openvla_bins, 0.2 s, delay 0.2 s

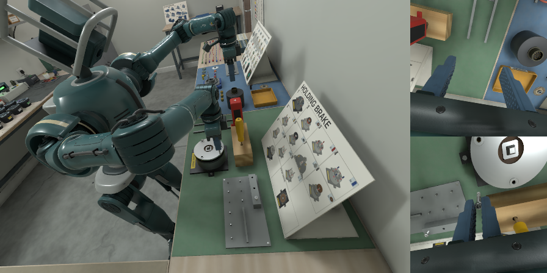R 47 31 723, 21 74 64, 3 -66 75, 10. L 112 -262 847, 20 74 64, 2 -66 75, 62. Base. Camera 637, -20 -74 -64

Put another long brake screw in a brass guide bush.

130 122 142 128 128 128 0 128 128 128 128 128 128 145 128 128 128
